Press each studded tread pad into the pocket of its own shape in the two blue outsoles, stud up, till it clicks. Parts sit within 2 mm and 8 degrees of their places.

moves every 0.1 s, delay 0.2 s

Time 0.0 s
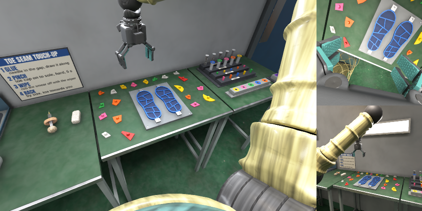C543 R476581398500600501584499554112e584495353

hold
B502500494
B508500480
R501500500 B515500462
B521499448
R502501501 B524499440
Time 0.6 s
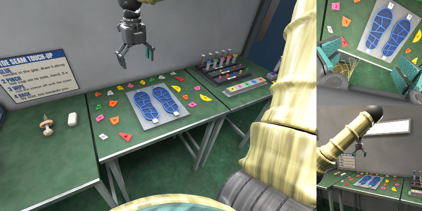C543 R476581398500600501584499555112e582495353

B524499441
B521499448
B516499461
B509500479
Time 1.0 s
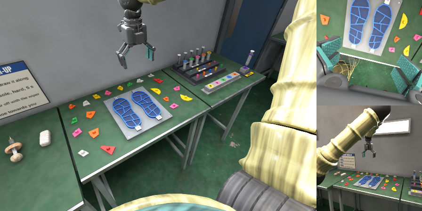C543 R477581398500600501584500554112e582496353

R498499499
R496499498
hold
hold
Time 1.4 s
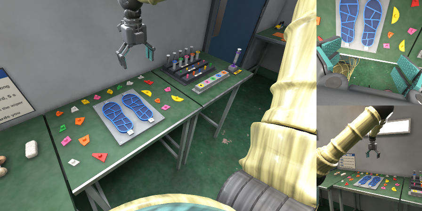C543 R476581398500600501584500555112e584496352

R501500500
hold
hold
hold
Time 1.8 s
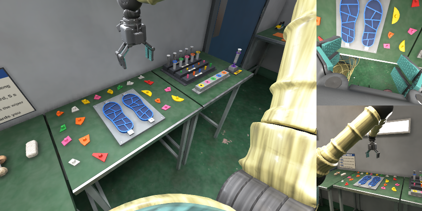C543 R476581398500600501584500555112e584495352

hold
hold
R501501500
R503507502500501500500
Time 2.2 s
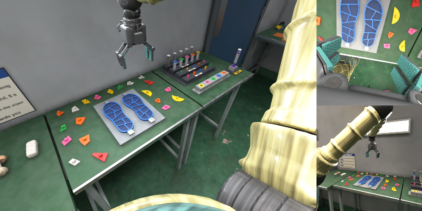C543 R476581398500600501584499554112e584495352

R508517504500504500500e500498498
R515528507499506500500e499496496
R521536509499507500500e500496496
R527542510500509500500e501496496
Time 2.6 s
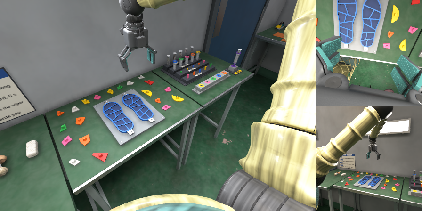C543 R479587399500600501586500551112e584495352

R533545510500510500500e502495495
R537545509500510500500e502495495
R538542507501510499500e502495495
R538538505501510499500e501495494
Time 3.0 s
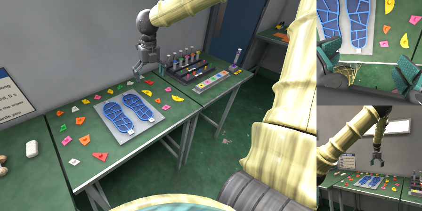C543 R491605404500600499592501540112e585494351

R534531503501509500500e501495494
R528524501500507500500e501496495
R520515500500505500500e500497497
R510508500501503499500e499497498
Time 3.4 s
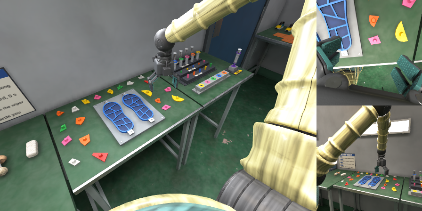C543 R507621405499600500596501527112e586492349

R503502499501501499500e498498499
hold
hold
hold
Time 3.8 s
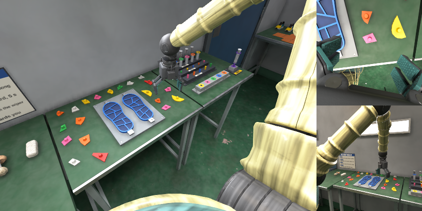C543 R511624405500600500597500523112e586491348

hold
hold
R499499500
hold
R499499499
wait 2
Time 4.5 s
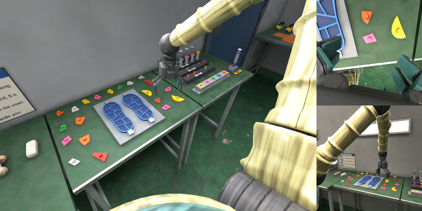C543 R511624406500600500597500523112e586491348

R500510501500500500460
R500521502500500500460
R500531504500500500460e490512516
R500535504500500500460e490514518
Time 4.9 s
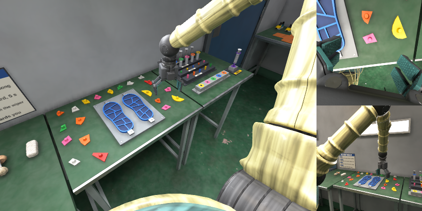C543 R511626406500600500597500523108e585492349

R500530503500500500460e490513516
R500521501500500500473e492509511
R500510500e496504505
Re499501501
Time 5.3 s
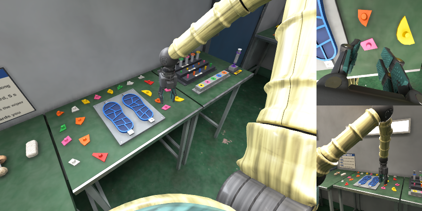C543 R511640407500600499597500523037e580497355

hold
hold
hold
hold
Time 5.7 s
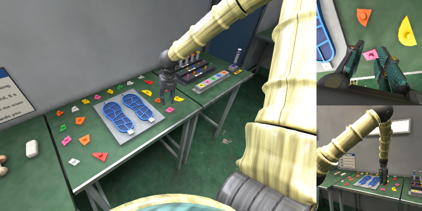C543 R511641407500600500597500523033e579498357

R505502494
R511504488
R517506483e511496493
R519507481501499500500e513497492
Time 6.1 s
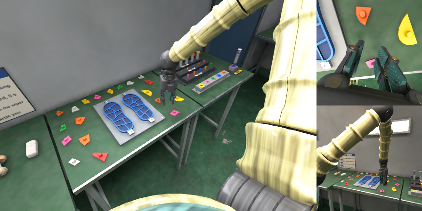C543 R512642406500600500597500524033e580498356

R516507483
R511506487500500500484
R506508493
R502512498
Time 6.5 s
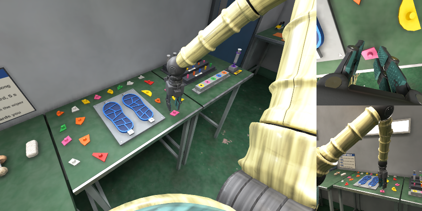C543 R519645399499600501597500524033e584496353

R500516500
R500517500
R500511500e496506507
R499505499500500500483e499504504
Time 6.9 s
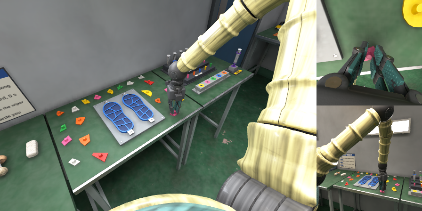C543 R521651397500600500597500524017e582498355

Re499503503
hold
R500503500
R499500500
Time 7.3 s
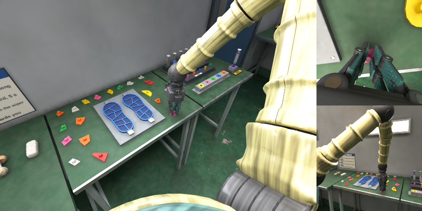C543 R520652398500600500597500524013e581499357

R498486499
R494471498e509487484
R480466492500502500500e498484486
R464472487500505499500e479483493
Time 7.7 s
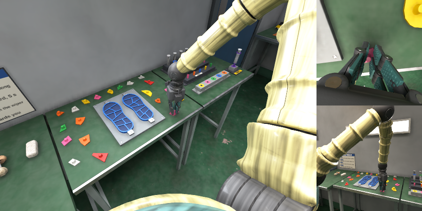C543 R520649397500600500597500524013e582498355

R449483484500507499500e458482500
R440492481499509500500e446485504
R437497478499509501500e441489504
R436498478500509501500e441492503
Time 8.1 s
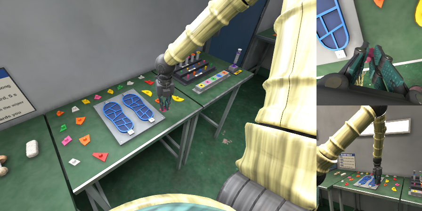C543 R503639392501600500599499516013e574490352

R437500479500510501500e441494501
R436502479500510501500e440497499
R436504479500510501500e441500498
R438505479500509501500e442502496
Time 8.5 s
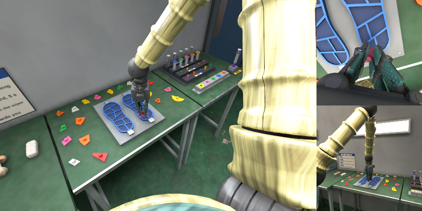C543 R477638383501600500600499502013e547486353

R449505483500507501500e453504496
R463506487500505501500e466505498
R481503494500503501500e484503500
Re496502501
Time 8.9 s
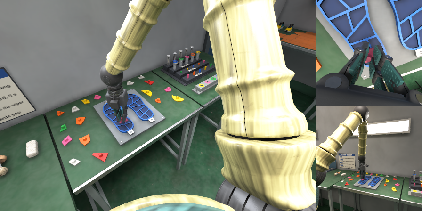C543 R453640375501600500600499490013e523486351

R500500500
hold
R500500501
R500501505500501500500
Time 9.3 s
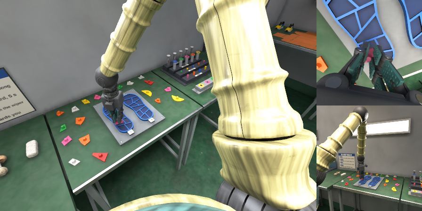C543 R450641374500600500599500488013e518487350

R501504509500502500500
R501509508
R500512503
R500511500500499500500
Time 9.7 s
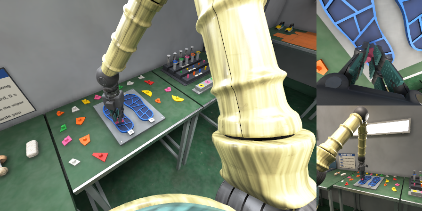C543 R450642377500600500599500487013e518488351

R500509499500498500500
R500507500500501500500
R500507500500504500500
R499511500500502500500
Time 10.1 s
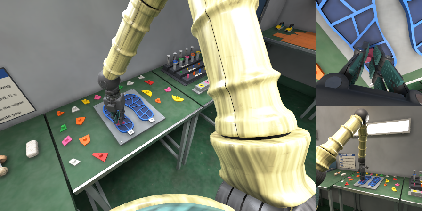C543 R450647377500600500599500488013e516491353

R499516500500499500500
R499518500
R499516500
R499508499
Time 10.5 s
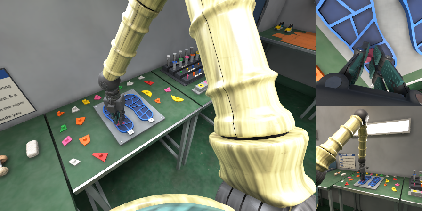C543 R450648378500600500599500486013e514492355

R499500499
R499498499
hold
hold
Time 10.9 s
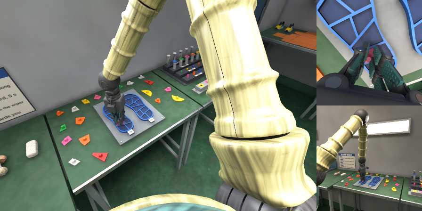C543 R451647377500600500599500486013e515491353

R499498499500500500510
R499498499500500500509e504500502
hold
hold
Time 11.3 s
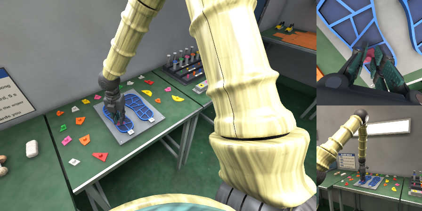C543 R450647377500600500599500486023e514491353

R500494500
R500483500
R492479497500499501500
R479485490500498500503
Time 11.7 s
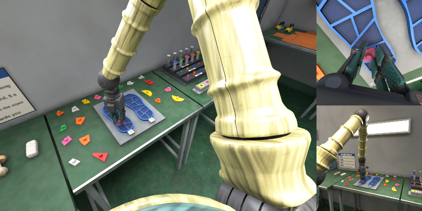C543 R450645377500600500599500486022e516490353

R464493483500498500504e477500493
R452496478500497500500e468503492
R448496476500497500500e463505491
R447498475500497500500e462507490
